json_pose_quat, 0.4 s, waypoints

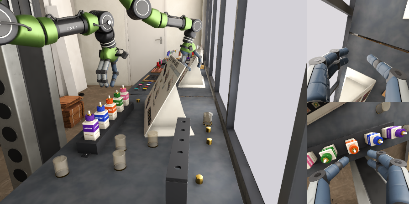R 215 63 188, -4 -24 -97, -17 -96 24, 39, tips 0 -28 145, 12 28 147, -12 28 147. L 554 559 180, 34 -1 -94, -93 -17 -34, 40, tips 0 29 146, 12 -28 147, -12 -28 147. Base. Camera 550 -711 377, -18 93 -32, 98 18 -2
{"right": {"position": [0.215, 0.063, 0.188], "rotation": [0.120, 0.989, -0.085, -0.011], "gripper": 0.039, "thumb": [0.000, -0.028, 0.145], "index": [0.012, 0.028, 0.147], "middle": [-0.012, 0.028, 0.147]}, "left": {"position": [0.554, 0.559, 0.180], "rotation": [0.109, -0.752, 0.636, -0.136], "gripper": 0.040, "thumb": [0.000, 0.029, 0.146], "index": [0.012, -0.028, 0.147], "middle": [-0.012, -0.028, 0.147]}, "base": [0.000, 0.000, 0.000]}

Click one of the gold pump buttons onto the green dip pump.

{"right": {"position": [0.215, 0.063, 0.193], "rotation": [0.122, 0.989, -0.085, -0.012], "gripper": 0.040, "thumb": [0.000, -0.029, 0.145], "index": [0.012, 0.029, 0.147], "middle": [-0.012, 0.029, 0.147]}, "left": {"thumb": [0.000, 0.029, 0.145], "index": [0.012, -0.029, 0.147]}}
